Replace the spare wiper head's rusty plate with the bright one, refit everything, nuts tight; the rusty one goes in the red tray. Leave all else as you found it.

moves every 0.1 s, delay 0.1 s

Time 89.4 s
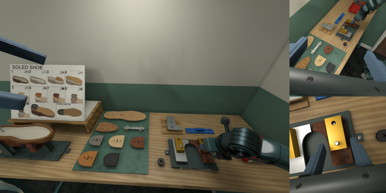C532 R570615323503588547600500495047e627563250 L456517294572555542536523410110e373548270

hold
hold
R500507504
R500514507501499500500
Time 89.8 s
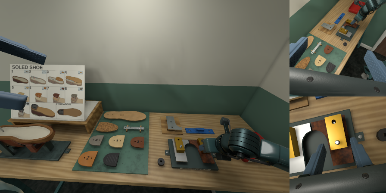C532 R570616323502588547600500495047e627563250 L456517294572555542536523410110e373548271

R500515507
R500512506
R500507504
R500503502
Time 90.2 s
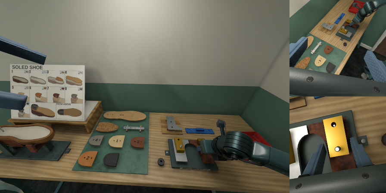C532 R570622326502588548600500496047e626566251 L456517294572555543536523410110e373548270

R500501501
hold
hold
R500500500500500500460
R500500500500500500460
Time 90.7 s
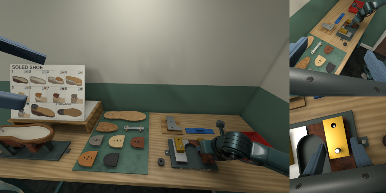C532 R570622326502588548600500496047e625566251 L456517294572555543536523410110e373548270

R500500500500500500460
R500500500500500500464
hold
hold
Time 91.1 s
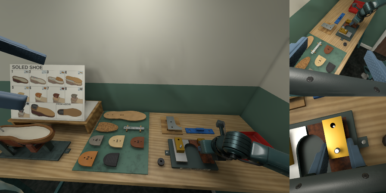C532 R570622326502588548600500496034e625566251 L456517294572555543536523410110e373548270

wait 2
R499490500
R499479500
R499471500
R500471500
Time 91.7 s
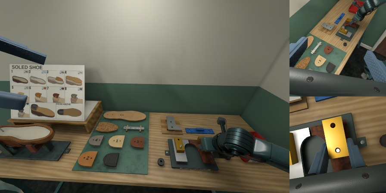C532 R570617326502588547600500496034e625565252 L456517294572555542536523410110e373548270

R506474503
R514482506
R525496511
R533508515
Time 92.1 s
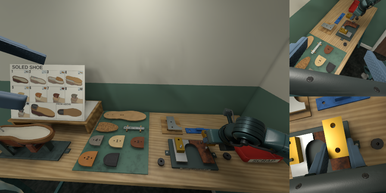C532 R574609328502588547600500496034e627561251 L456517294572555542536523410110e373548270

R537518517
R536523516e503500492
R533528514
R529529513
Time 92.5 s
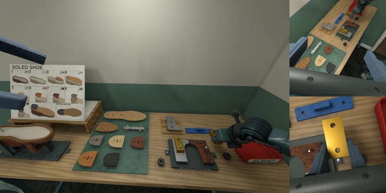C532 R589617335502588547600500496034e629561247 L456517294572555542536523410110e373548270

R520528509
R511525505
R504518502
R501512500500500500514
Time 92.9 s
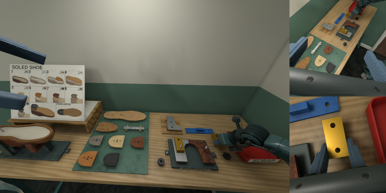C532 R596629339502588547600500496034e628564247 L456517294572555542536523410110e373548270

R500505500
hold
hold
hold
hold
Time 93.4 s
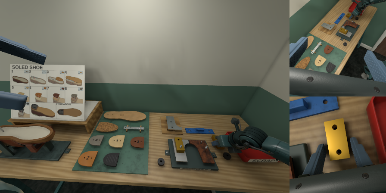C532 R596631339502588548600500496048e627565247 L456517294572555543536523410110e373548270

R500492500
R499482499500500500518
R496474496
R491471491
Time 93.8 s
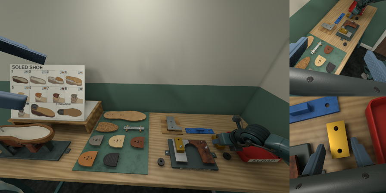C532 R596626338502588548600500496054e628564247 L456517294572555542536523410110e373548270

R484470484
R477472478500501500500
R472478474e504491495
R468484472
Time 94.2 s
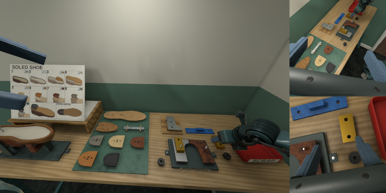C532 R588614331502588548600500495066e630560244 L456517294572555542536523410110e373548271

R466492471
R465500474
R470511483
R477520493
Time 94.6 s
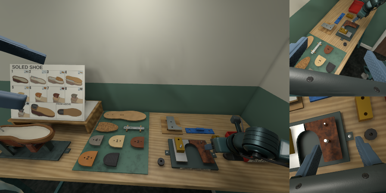C532 R574611319502588548600500495066e630560244 L456516294572555542536523410110e373547270

R487522501
R495517505
R499510504
R500505502
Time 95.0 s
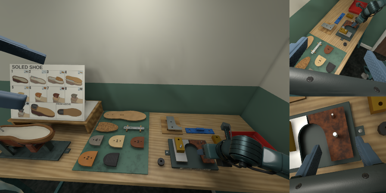C532 R569619320502588547600500495066e627565248 L456516294572555543536523410110e373547270

hold
R500501500
hold
hold
R500506503
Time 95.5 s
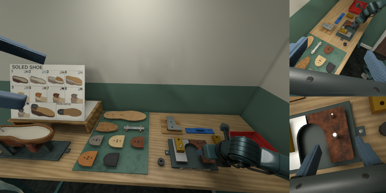C532 R569620320502588547600500495066e627565248 L456516294572555543536523410110e373547270

R500512506
R500513506
R500510505
R500506504
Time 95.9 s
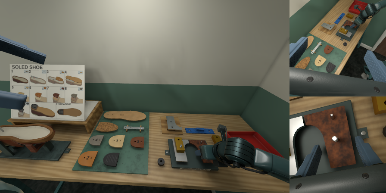C532 R569624322502588547600500495066e626567249 L456516294572555542536523410110e373547270

R500503502
hold
R500501500
R500500500500500500460
R500500500500500500460
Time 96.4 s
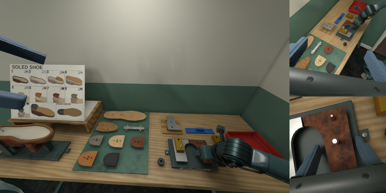C532 R569626323502588548600500495066e626568249 L456516294572555543536523410110e373547270

R500500500500500500460
R501500500500500500460
R500500500500500500490
R500500500500500500490
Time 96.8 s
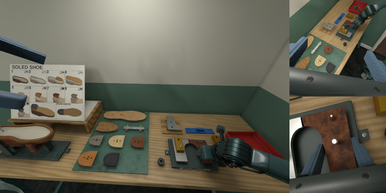C532 R569626323502588548600500495051e626568249 L456516294572555543536523410110e373547270

R500500500500500500490
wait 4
R500493500
R500485500e502491502
R499479501
R499477500
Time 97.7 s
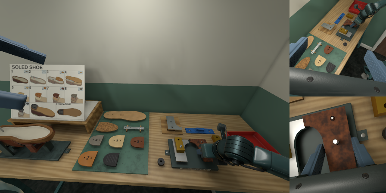C532 R569622323502588547600500495051e626567250 L456517294572555542536523410110e373548270

R500476500
R501477500
R510478502
R522480503
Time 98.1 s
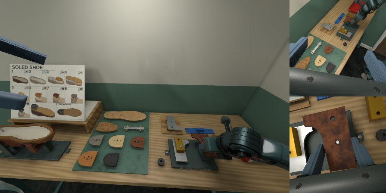C532 R570613323502588547600500495051e627563250 L456517294572555542536523410110e373548270

R536484505499499500500
R545490506
R550494507499499500500
R550496506499499500500
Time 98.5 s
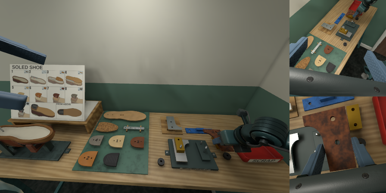C532 R586607325502589546600500497051e631557242 L456517294572555542536523410110e373548270

R550498507499499499500
R550500507
R549503506499499500500
R550505506499499500500
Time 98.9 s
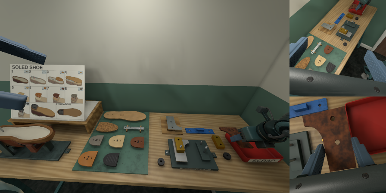C532 R607607328501590544600500498051e633554235 L456517294572555542536523410110e373548270

R549507506499499499500e501496498
R549510506499499499500
R546514506499499500500
R541518505499499500500
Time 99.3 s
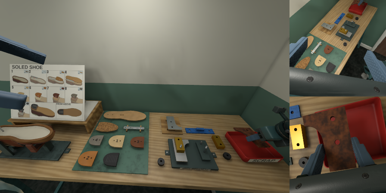C532 R628611331500591542600500500051e634553233 L456516294572555542536523410110e373547270

R528519504
R514516502
R505510500500500499500
R502504500
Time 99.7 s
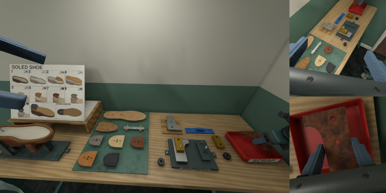C532 R639619332500591542600500501051e633556236 L456516294572555542536523410110e373547270

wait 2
R499499500
hold
R499500500
R498507500
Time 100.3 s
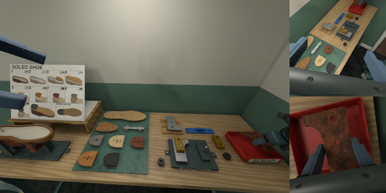C532 R639620333500591541600499501051e633556236 L456516294572555542536523410110e373547270

R497515500
R496519500501499501500
R497519499
R498515499
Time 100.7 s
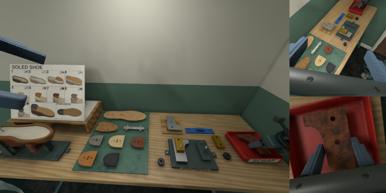C532 R638626333499591542600500502051e632558237 L456516294572555542536523410110e373547270

R499511500500500500512
R499505501
hold
hold
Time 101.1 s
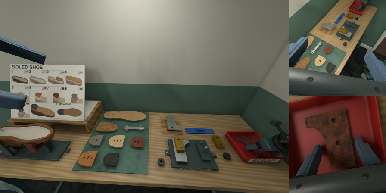C532 R637630333499591542600500502063e632560238 L456516294572555543536523410110e373547270

hold
hold
R501493499
R499485500500500500503
R491477505
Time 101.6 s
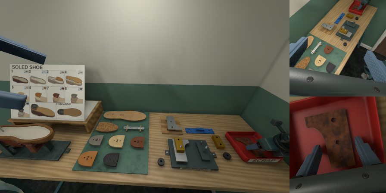C532 R638629333499591542600500501064e632559237 L456516294572555542536523410110e373548270

R480473510
R468474516
R459478521
R453482523
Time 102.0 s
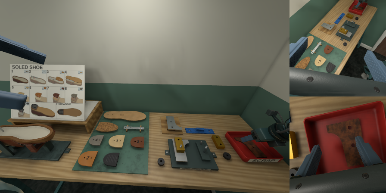C532 R627618338499591542600500502066e632557239 L456516294572555543536523410110e373547270

R453486523e491499527
R452489524
R452492524
R452494524
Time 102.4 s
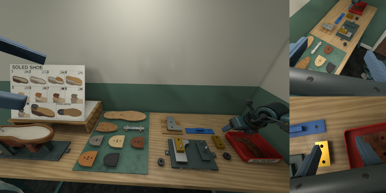C532 R607612348499591542600500502066e628557251 L456517294572555543536523410110e373548271

R452495523
R451496523
R452497523
R452499524
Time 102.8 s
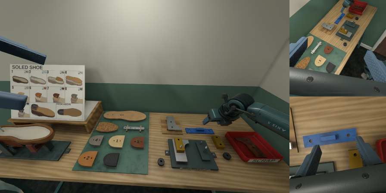C532 R586610358499591542600500502066e620559265 L456517294572555543536523410110e373548271

R451501524
R451503524
R453504523
R453506523
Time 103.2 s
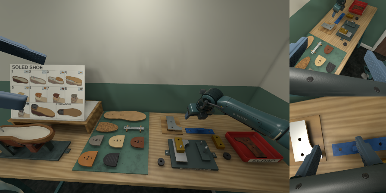C532 R565611368499591542600500502066e606561279 L456517294572555543536523410110e373548270

R456508521
R466508516
R477506511
R488503506
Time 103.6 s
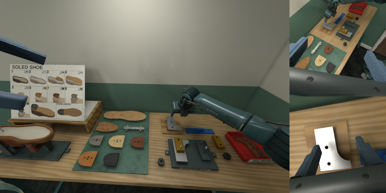C532 R549615376499591541600500502066e590562289 L456517294572555543536523410110e373548270

R495502503
hold
hold
R500500500
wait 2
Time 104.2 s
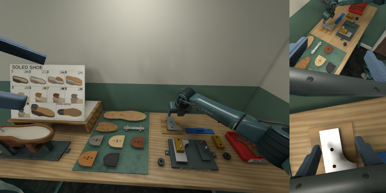C532 R546615377499591542600500502066e586562291 L456517294572555543536523410110e373548271

R502500499 B500500501
R505500498500501500500 B500501503
R508500497500502500500 B500501506
R510500497500502500500 B500501509
R513500496500502500500 B500501511
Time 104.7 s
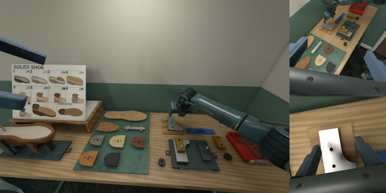C532 R548615376500591542600500500066e588562290 L456517294572555542536523410110e373548271

R516500495500503500500 B501502513
R518500493500503500500 B501503515
R521500492500503500500 B500503516
R523500491500504500500 B500503518
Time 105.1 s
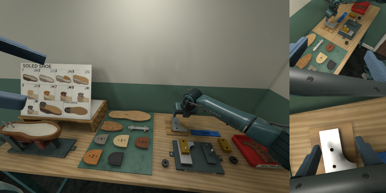C532 R555615374501591542600500496066e593562287 L456517294572555543536523410110e373548271

R525500490500504500500e519495490 B500503520
R526500490500504500500e519496489 B501503521
R526500489500504500500 B501503522
R527500487500505500500 B501503523
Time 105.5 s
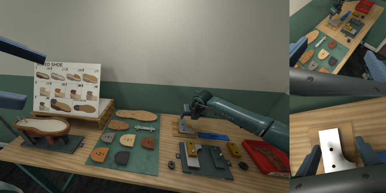C532 R565615370504591542600500491066e601561283 L456517294572555542536523410110e373548270

R528501486500505500500 B500503524
R528500486500505500500 B500504524
R528500485500505500500 B501504524
R527500485499505500500 B501504524
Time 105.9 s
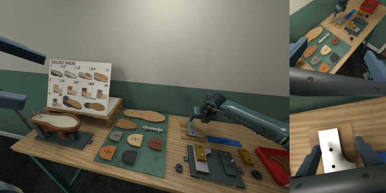C532 R577615364507591542599500484066e609562276 L456517294572555543536523410110e373548271

R526501485499505500500 B500503523
R525500485500504500500 B500503522
R524500485500504500500 B501503521
R522500486500504500500 B501503520
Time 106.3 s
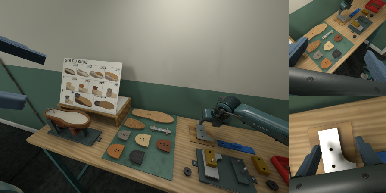C532 R588615358510591541597500477066e617561269 L456517294572555542536523410110e373548271

R520500487500504500500 B500503519
R519500488500504500500 B500503517
R516500488500503500500 B500503515
R513501490500502500500 B501502513
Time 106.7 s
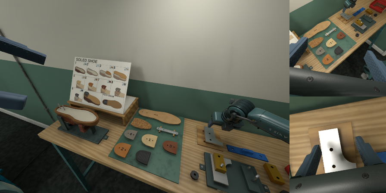C532 R597615352512591540596500471066e622561262 L456517294572555543536523410110e373548271

R511501492500502500500 B501501511
R510500494500502500500 B500501509
R507499495 B500501507
R504499497500501500500
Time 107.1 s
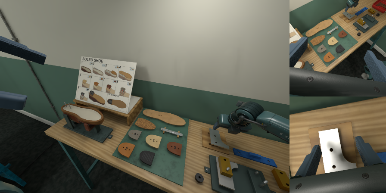C532 R602615348514591540595500468066e624560257 L456517294572555542536523410110e373548270

R502500499 B500500501
hold
hold
hold
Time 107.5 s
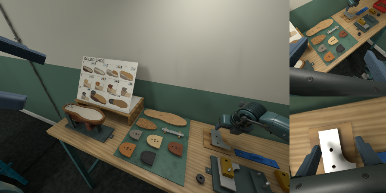C532 R604615348514591540594500467066e625560257 L456517294572555542536523410110e373548270

hold
hold
hold
R498498500499489500500
R496497501497477500500
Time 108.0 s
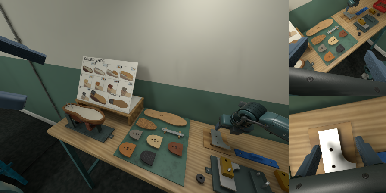C532 R603615348513591540595500469066e625560257 L456517294572555543536523410110e373548271

R495498502494465500500
R493500502492454499500
R492501502492448498500
R492503501493447497500
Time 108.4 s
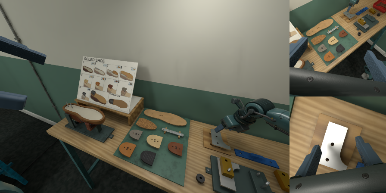C532 R601615348492594533597500525066e625558257 L456517294572555543536523410110e373548271

R493504500494447496500
R495504499494447494500
R497504499495446492500
R498505499497446492500
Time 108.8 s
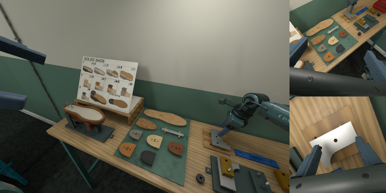C532 R598616348480597512551500586066e619558266 L456517294572555543536523410110e373548271

R499506499498447492500
R500505500499447492500
R500506500501447492500
R501506501503446492500
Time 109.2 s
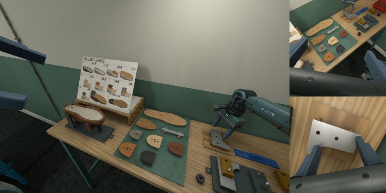C532 R598618348487599497475500597066e612557275 L456517294572555543536523410110e373548270

R501505501504447493500
R501505502504452494500
R501505502504463496500
R500505501503475498500
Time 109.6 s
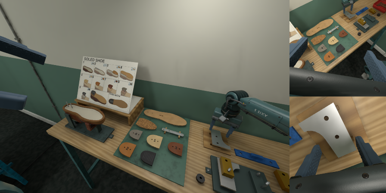C532 R598621349499600498416500555066e610556276 L456517294572555543536523410110e373548270

R501504500501486499500
R500502500500494499500
R500500500500498500500
hold
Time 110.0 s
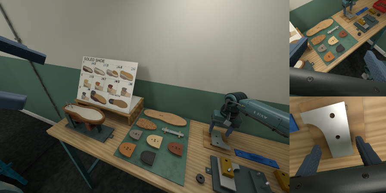C532 R598622349500600500408500538066e611557276 L456517294572555542536523410110e373548270

hold
hold
R499508500
R499516499
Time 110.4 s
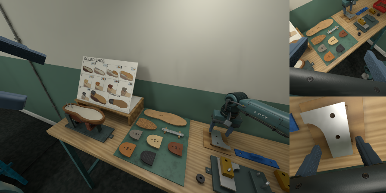C532 R598622349500600500408500538066e611557276 L456517294572555542536523410110e373548271

R499517499
R500513500
R500509500
hold
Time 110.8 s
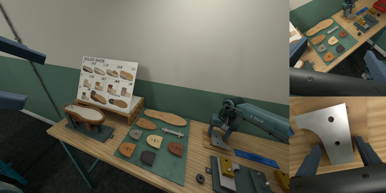C532 R598629349500600500408500538066e610560276 L456517294572555542536523410110e373548270

R500501500
R500500500501499500460
R500500500501499500460
R500500500500500500460
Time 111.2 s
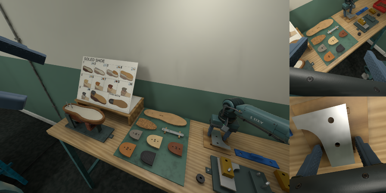C532 R598629348500600500407500538059e610560276 L456517294572555543536523410110e373548270

R500500500500500500460
R500500500500500500490
R500500500500500500490
R500500500500500500490
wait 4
R500496500
R500491498
